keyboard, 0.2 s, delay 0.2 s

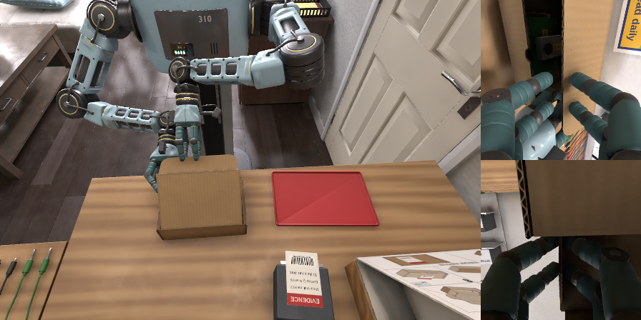R -208 568 335, 5 14 -99, 100 -3 4, 0, tips 19 -7 130, 19 7 130, -19 7 130, -19 -7 130. L -136 520 417, 4 67 -74, 4 -75 -66, 17, tips 18 17 131, 19 -16 131, -19 -16 131, -19 17 131. Base. Camera 1478, 0 79 61, 100 0 0

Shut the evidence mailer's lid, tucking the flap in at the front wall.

R> ring 0 0 1 L> r11 w2 i6 x1
